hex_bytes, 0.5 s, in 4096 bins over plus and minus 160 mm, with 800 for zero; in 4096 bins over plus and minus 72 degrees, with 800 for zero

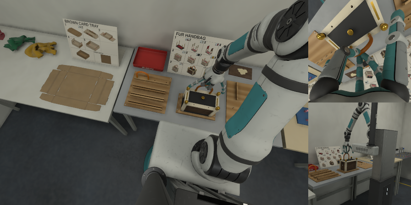R 314 720 419, 0 100 1, 22 -1 98, 6, tips 0 -10 145, 100 -32 140, 6 9 146, -6 9 146, -89 -29 145. Base. Camera 937, 0 92 39, 100 0 0

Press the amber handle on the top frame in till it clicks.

8007F07F9800800800F2A8006919198008008008C49308F973E91F8F6800800800800800800
